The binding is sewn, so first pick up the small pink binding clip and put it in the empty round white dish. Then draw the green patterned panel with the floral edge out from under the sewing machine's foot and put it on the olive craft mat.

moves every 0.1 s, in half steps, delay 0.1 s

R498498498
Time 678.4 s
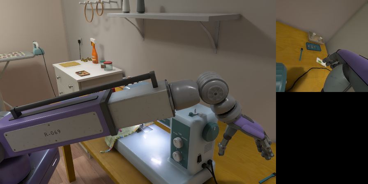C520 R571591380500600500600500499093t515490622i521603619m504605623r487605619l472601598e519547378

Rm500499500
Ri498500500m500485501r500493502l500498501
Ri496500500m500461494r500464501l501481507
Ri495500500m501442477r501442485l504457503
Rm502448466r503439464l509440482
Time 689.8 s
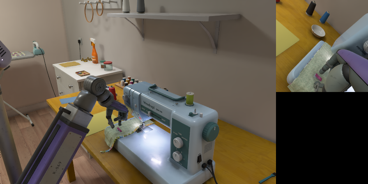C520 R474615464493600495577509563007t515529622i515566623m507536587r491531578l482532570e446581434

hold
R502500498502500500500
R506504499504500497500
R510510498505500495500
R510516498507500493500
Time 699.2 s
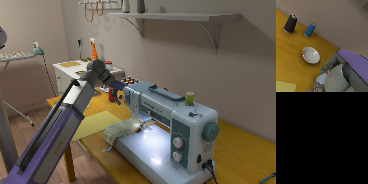C520 R478606504505600502595495531010t515527622i515568623m506537587r491531579l482532570e440572472

R470494471499488504500
hold
R497498495
R500500500500500500500
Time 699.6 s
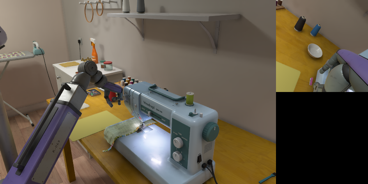C520 R470605498503600502591496541010t515527622i515568623m506537587r491531579l482532570e436571464

hold
hold
R502504500496500499500
R504510499489498496500
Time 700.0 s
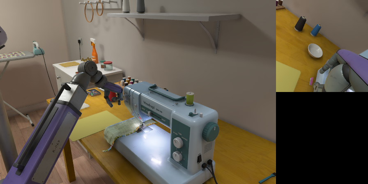C520 R470605498504600502591496541010t515527622i515568623m506537587r491531579l482532570e436571464

R507520503480496490500
R507526503471494487500
R507532507466492484500
R509536506464492485500
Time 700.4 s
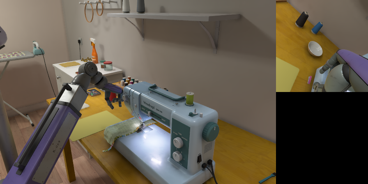C520 R471609498509599490590496543010t515527622i515568623m506537587r491531579l482532570e435574469

R509540504464492483500
R511540502464494483500
R512544500464492483500
R514546497464492483500
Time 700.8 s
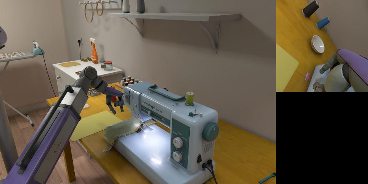C520 R474616498520593468588498548010t515527622i515568623m506537587r491531579l482532570e433581477

R516550491466492482500
R518552486468494482500
R517546484475494487500
R516534487482496489500
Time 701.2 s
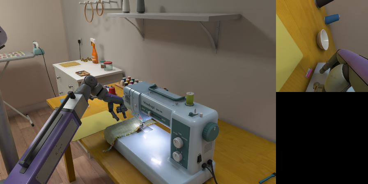C520 R477625497532580449585499552010t515527622i515568623m506537587r491531579l482532570e431593483

R510520490
hold
hold
hold
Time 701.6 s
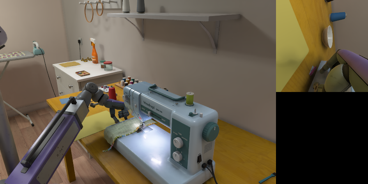C520 R479630495536574444584500554010t515527622i515568623m506537587r491531579l482532570e431599483

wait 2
R501504494
R502510491
R504516489
R504518491
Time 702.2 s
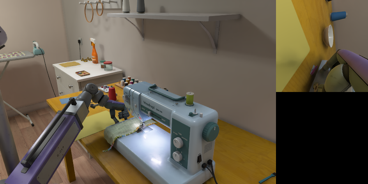C520 R479631494536574444584500554010t515527622i515568623m506537587r491531579l482532570e431599482

R503516493
R501510496
R502506498
R500504500
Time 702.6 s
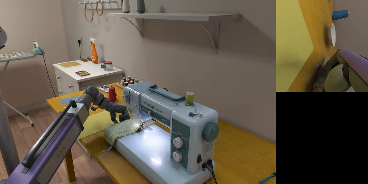C520 R480634493536574444584500554010t515527622i515568623m506537587r491531579l482532570e432602481

R496504503
R493502506
R490500510
R489500515
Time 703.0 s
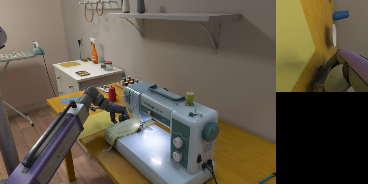C520 R479635494536574444584500554010t515527622i515568623m506537587r491531579l482532570e431603482

R485500517
R485500515
R486498513
R490498510
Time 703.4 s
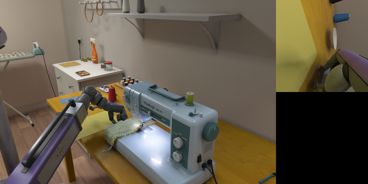C520 R476635497536574444584500554010t515527622i515568623m506537587r491531579l482532570e429603485

R495498507
Ri500501500
hold
hold
R501486496504504499500t500503499i500496499r500500499
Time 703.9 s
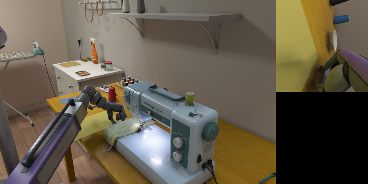C520 R475635498536574444584500554010t515527622i515568623m506537587r491531579l482532570e428603486

R503474495508508498500t501508498i501491499m501498497r500499497l501500499
R505466495514516499500t501510497i502489498m501498496r500499496l502499496
R506468499518524498500i501493499m500498496r500499496
R504478501522528498500t499496502i499505501m500501502r500500501l500501502
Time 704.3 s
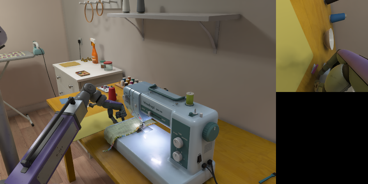C520 R476631498534577446587497550000t516534620i516560622m507535585r491531577l482532568e429600486

R503486504524530495500l500501502
R503494505526532497500t499494502
R503496505526532497500l500501502
R504496507526532497500
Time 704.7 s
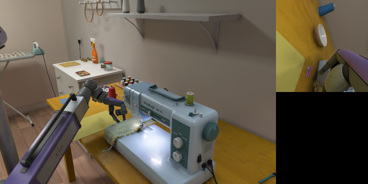C520 R476628499526584452594489531005t515530622i515565623m507536586r491531578l482532569e431596489

R503496505524532497500
R503496505526532497500
R503496504526532497500
R503496504526532497500
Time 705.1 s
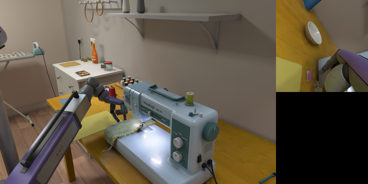C520 R477628501518591462598484508006t515530622i515565623m507536587r491531578l482532570e433595491

R503496504524532497500
R503496504526532497500
R503498504526532497500
R502498502526532497500
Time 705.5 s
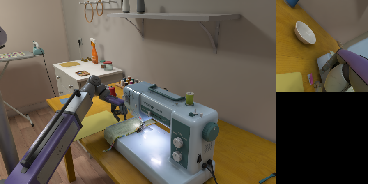C520 R477628502513596475597482485006t515530622i515565623m507536587r491531578l482532570e435593493

R502498500524530497500
R500498500526530497500
R500500500526532497500
R500500500526532497500
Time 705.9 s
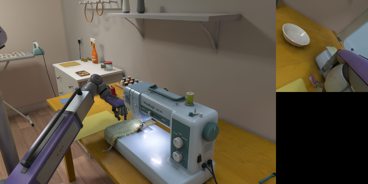C520 R477628503512599488592485463006t515530622i515565623m507536587r491531578l482532570e436592494

R502500500524532497500
R502498498524530497500
R502500498522528498500
R500500498518522496500
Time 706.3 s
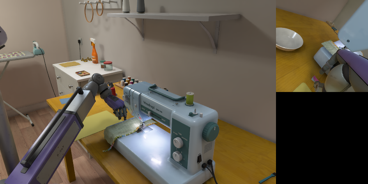C520 R477628504513599502581491442006t515530622i515565623m507536587r491531578l482532570e438591494

R500500500512516498500
hold
hold
R500498498502500500500
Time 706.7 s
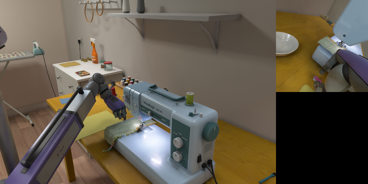C520 R477629504515598510574495433006t515530622i515565623m507536587r491531578l482532570e438591493

hold
hold
hold
R505508495
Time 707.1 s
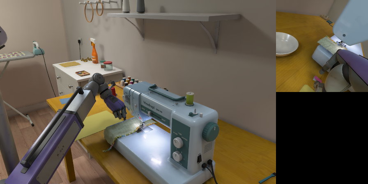C520 R477628504515598510574496433006t515530622i515565623m507536587r491531578l482532570e438590493

R509518492
R511526492
R507526494500498500500
R504524497
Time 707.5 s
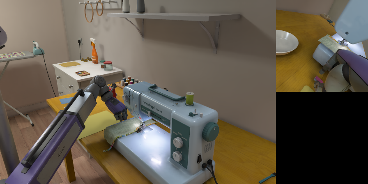C520 R479632503515598510574496433006t515530622i515565623m507536587r491531578l482532570e439593492

R502522498
hold
R500506498
hold
hold
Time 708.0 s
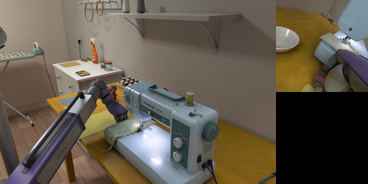C520 R479635503515598511574496433005t515530621i515565623m507536587r491531578l482532570e439596491

R502502500t500502501i501497500
R502500498t500504500i501495499
Rt500504500
Rt500505500i500497499
Ri499503500
Rt499504500i499504501
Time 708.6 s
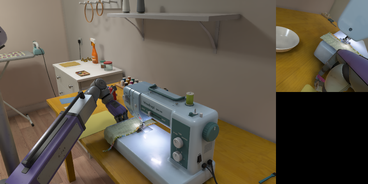C520 R479635503515598510574496433000t516533622i516560622m507536587r491531578l482532570e439596491

Rt499504500i499505501
Rt500505500
Ri500498500
Rt500505500i501496500
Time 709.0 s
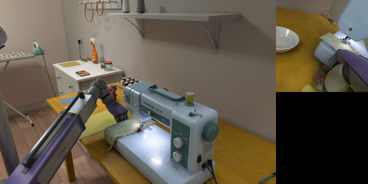C520 R479635503515598510574496433000t515537622i515565623m507536587r491531578l482532570e439596491

Rt500505500i501495499
Ri501495499
Rt499505499
Rt500502498i500501500
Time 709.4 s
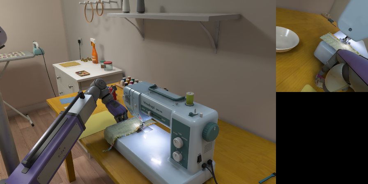C520 R479635503515598510574496433000t516540623i516561622m506537587r491531578l482532570e439596491

Rt500507496i500497499m500498496r500499497l501499498
Ri500496499r500499496l501499496
Rm500498496r500499496
R500494500t500504499i501497500m500498496r500499496l501499496
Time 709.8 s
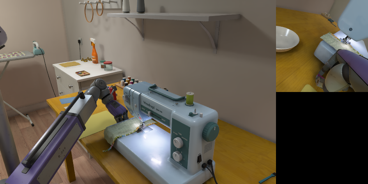C520 R479635503515598510574496433000t516541621i516561622m506536585r491530576l482532568e439596491

R500486500t499502500i500499500m500498496r500499496l501499496
R500478502m500498496r500499496l501500497
R503472504t500504499i500498500m500498496r500500497
R503470505t500505499i500497500m500499496r500500497l500501501
